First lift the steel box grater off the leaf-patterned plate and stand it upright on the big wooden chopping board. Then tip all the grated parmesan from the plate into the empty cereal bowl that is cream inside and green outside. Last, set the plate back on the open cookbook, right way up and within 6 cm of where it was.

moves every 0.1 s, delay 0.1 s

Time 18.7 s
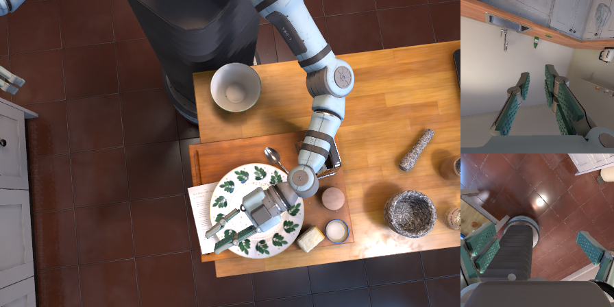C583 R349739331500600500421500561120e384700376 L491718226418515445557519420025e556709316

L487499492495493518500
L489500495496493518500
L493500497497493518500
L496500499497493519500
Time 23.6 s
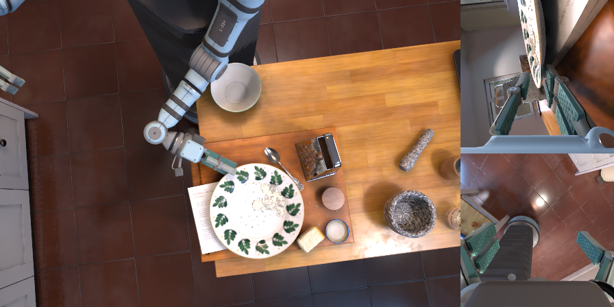C583 R349739331500600500421500561120e384700376 L499770270588520457488597520025e485744340

L510501493
L509501494
L506501496
hold
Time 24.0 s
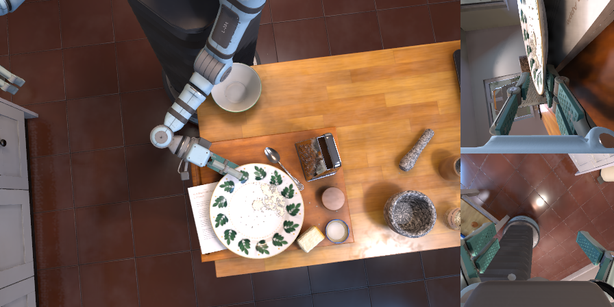C583 R349739331500600500421500561120e384700376 L503771267588520457488597520025e488744338

L501500500
hold
L500500501500500500475
hold
hold
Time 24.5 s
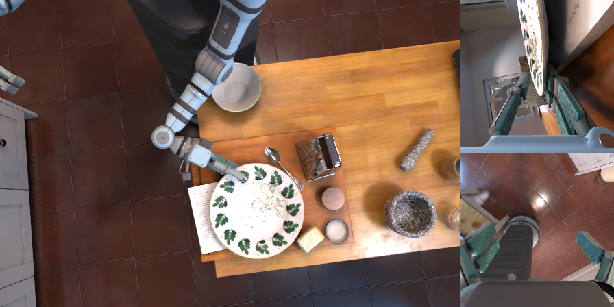C583 R349739332500600500421500561120e384700376 L503771267588520457488597520019e489745338

hold
L500498500
L500498500499500500500
hold
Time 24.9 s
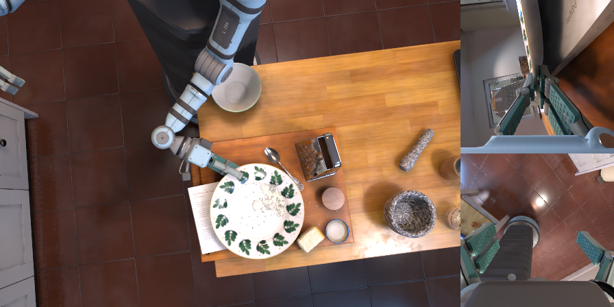C583 R349739331500600500421500561120e384700376 L503771267588520457488597521005e489745338

hold
hold
hold
hold
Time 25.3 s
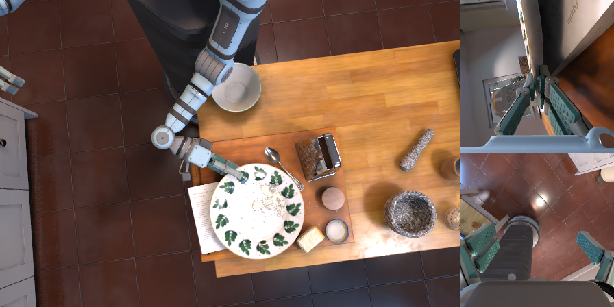C583 R349739331500600500421500561120e384700376 L503771267588521457487597521005e489745338

L500498501
hold
hold
hold
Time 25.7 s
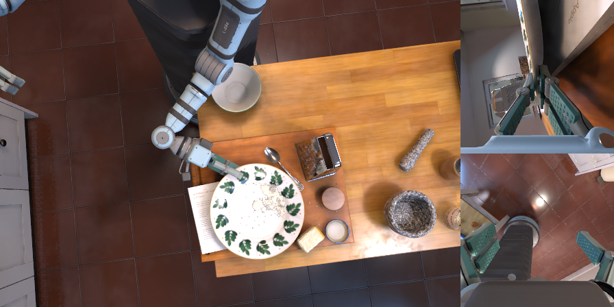C583 R349739331500600500421500561120e384700376 L504771267588521457487597521005e489745338

hold
hold
L500494501497500499500
L500488501496500498500
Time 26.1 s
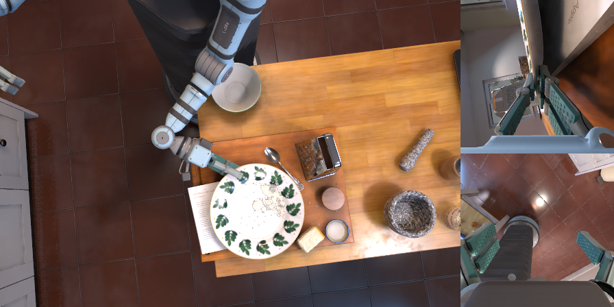C583 R349739331500600500421500561120e384700376 L503771267588521457487597521005e489745338

L500480501495500497500
L500476502494499496500
L500474503
L500474503495500497500
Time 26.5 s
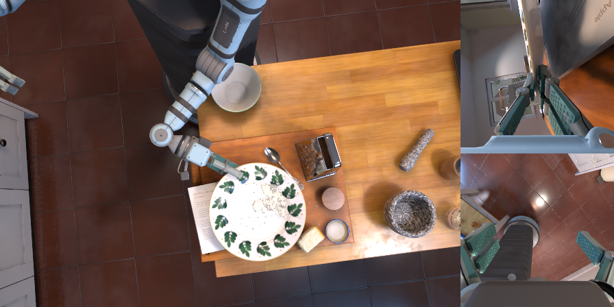C583 R349739331500600500421500561120e384700376 L503763267588518457489598517005e489745339

L500479502
L500486502
L500492501
hold
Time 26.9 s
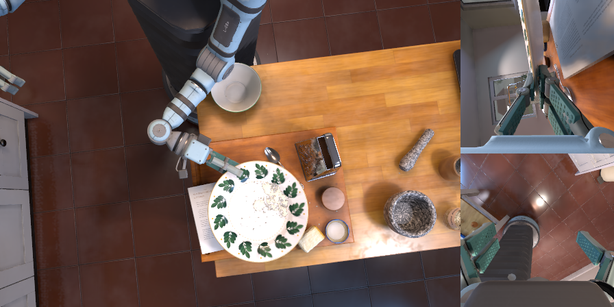C583 R349739331500600500421500561120e384700376 L503757268588516456490598516005e489746340

hold
L499497496496502498500
L498495489495504497500
L497494481494507497500
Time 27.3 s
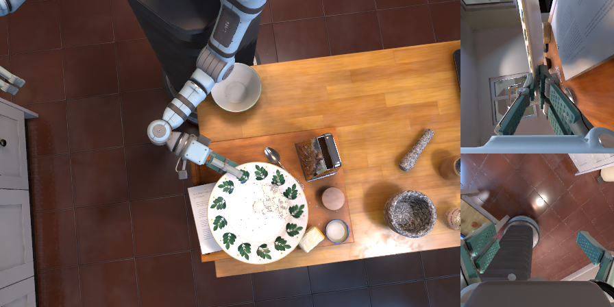C583 R349739331500600500421500561120e384700376 L503756266588514454492599514005e489746340

L497493475494510498500
L496491468493514497500
L496490463492516497500
L496489460491517497500
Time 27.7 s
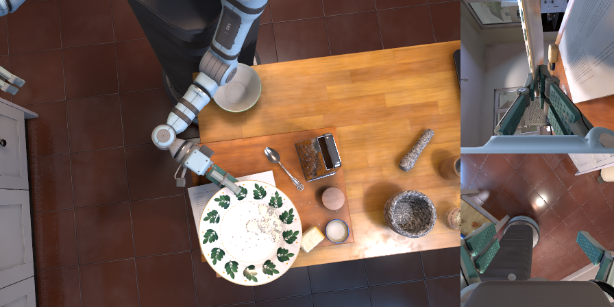C583 R349739331500600500421500561120e384700376 L502754254579508439497600509005e491745338

L497489461492518497500
L499489463492518497500
L501489467492518497500
L505488470492518497500
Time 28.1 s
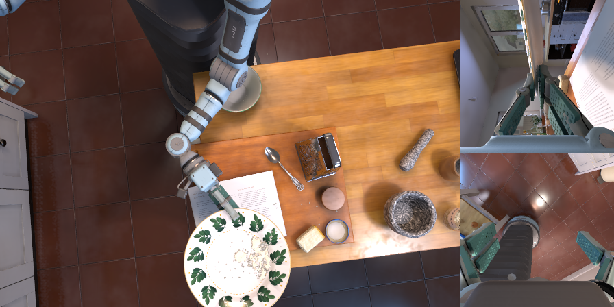C583 R349739331500600500421500561120e384700376 L501750236557498418503600500005e501745333

L508489475492518498500
L513488481492517498500
L516486486493517498500
L517484493493517498500
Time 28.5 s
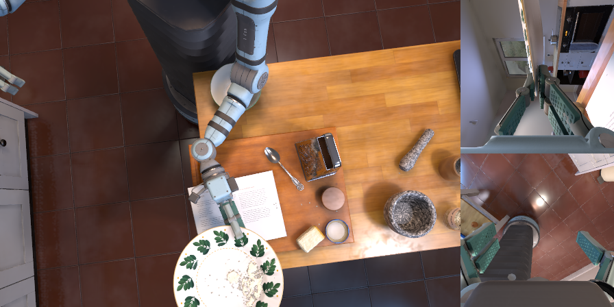C583 R349739331500600500421500561120e384700376 L506746226533490406505600492005e517746333

L516482499493517498500
L513482508494517499500
L508481514496517499500
L502481519497516499500
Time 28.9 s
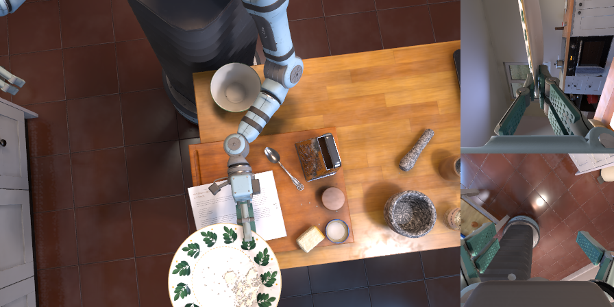C583 R349739331500600500421500561120e384700376 L510741228508486401505599486005e534743335

L497481521498517499500
L492483522498517499500
L489485522499517498500
L488487521500516498500
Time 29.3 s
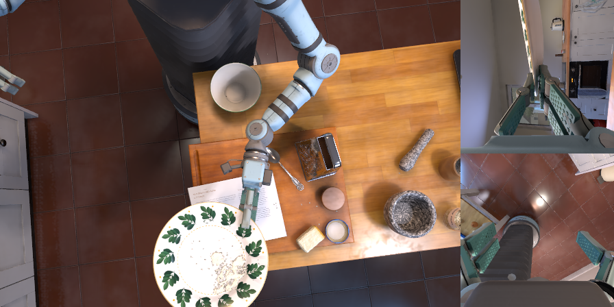C583 R349739331500600500421500561120e384700376 L508735236480487403505599485005e555732338

L486487519501517497500
L485487516500517497500
L485488514500518496500
L485488510500516496500
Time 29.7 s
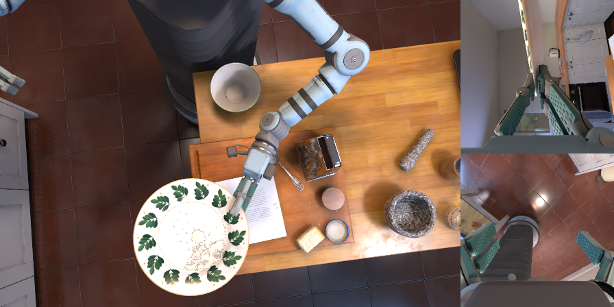C583 R349739331500600500421500561120e384700376 L502731244454492412508599487005e568714334

L485487507499516496500
L485485504499516496500e496461479
L486485501498516495500e491459476
L485484499498516495500e489467480
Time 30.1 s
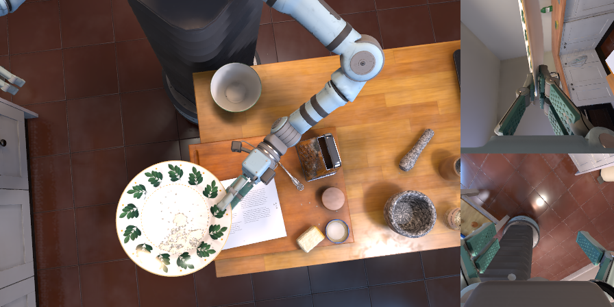C583 R349739331500600500421500561120e384700376 L495727246432499427514598486005e569695324

L484485499499516494500e490479486
L486484498499515493500e490482489
L488485499499514493500e486477486
L488485500499514494500e483476486
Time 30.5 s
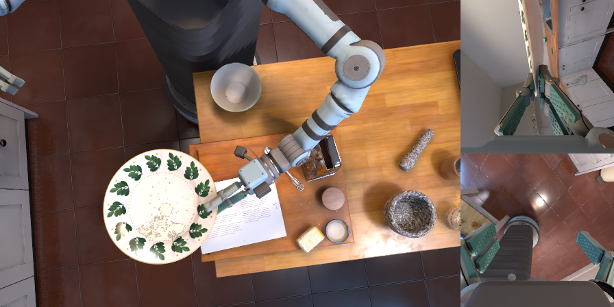C583 R349739331500600500421500561120e384700376 L487722245414511450524595480005e562678314

L486483502498514493500
L486480504497514493500
L488478506497514494500
L491476509497515494500
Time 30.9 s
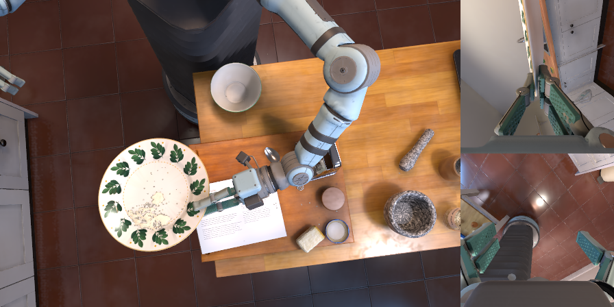C583 R349739331500600500421500561120e384700376 L482717246408522468531591473005e556670310

L493476511496514495500
L497475513495514495500
L500476514495514495500
L505475516495515495500
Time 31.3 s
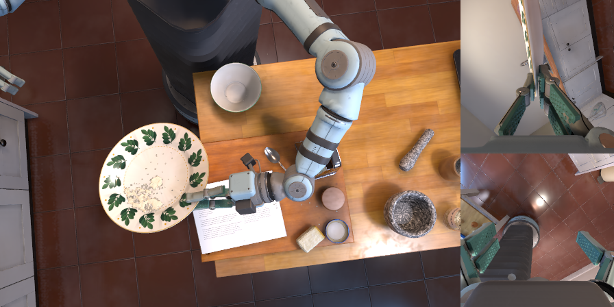C583 R349739331500600500421500561120e384700376 L480708250407534489536585461005e551662308

L508475517494515496500
L513475519494514496500
L517475520494514496500
L522475522494515497500
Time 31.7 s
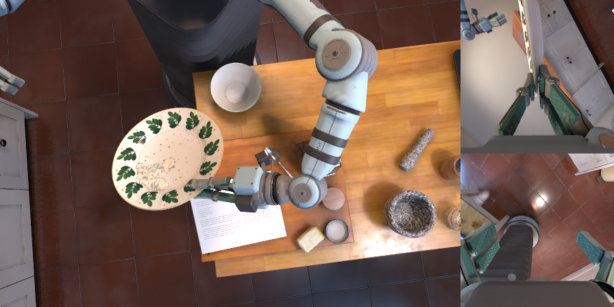C583 R349739331500600500421500561120e384700376 L484699257411546506536576446005e549656309

L526476524494516498500
L530477526493516498500
L532478527494517499500
L533481527495517500500
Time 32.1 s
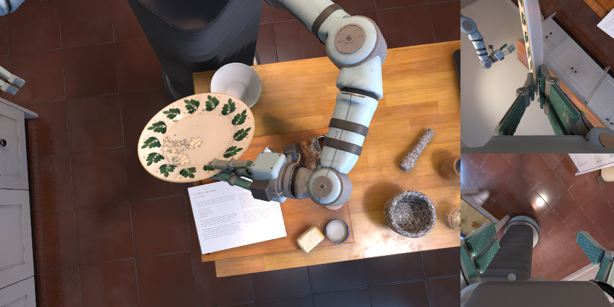C583 R349739331500600500421500561120e384700376 L498689268420556523526565429005e554653314

L531484526496515501500
L527487523496513502500
L521491519498511503500
L515493515499508503500
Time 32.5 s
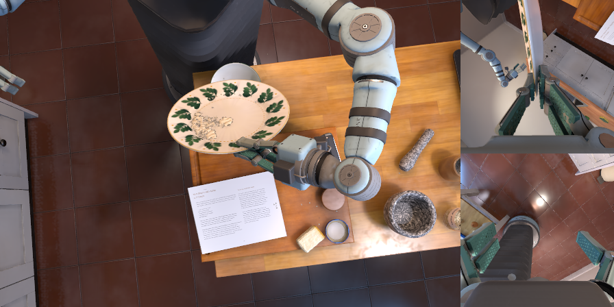C583 R349739331500600500421500561120e384700376 L508685276426559532514560421005e558654316

L510495511500506503500
L505496507
hold
hold
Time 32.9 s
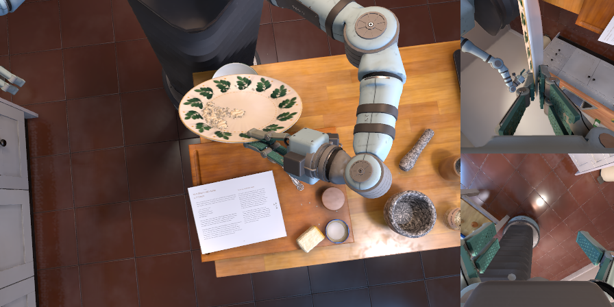C583 R349739331500600500421500561120e384700376 L512684279428559536508559419005e560656318

L499498502502501502500
L499498502503500502500
L500498502
L500498502502500501500
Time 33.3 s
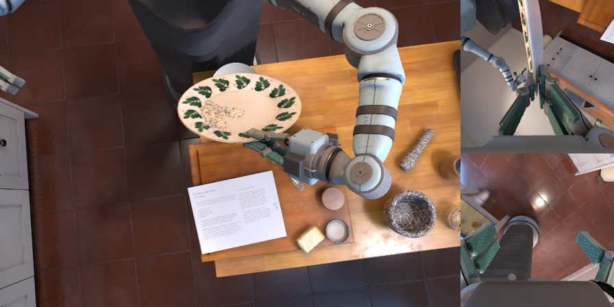C583 R349739331500600500421500561120e384700376 L512683279427558537507560420005e560656317

L500498502502501501500
hold
L500499502502500501500
hold
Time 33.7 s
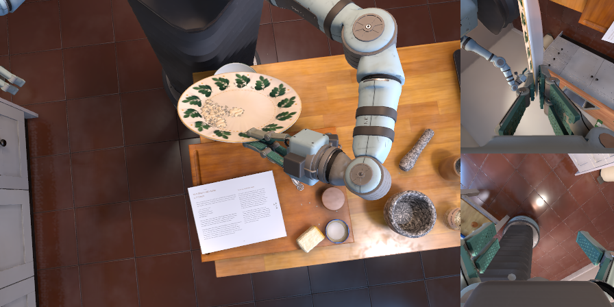C583 R349739331500600500421500561120e384700376 L512683279427557538506560421005e559656317

hold
L500498502
hold
L499498503
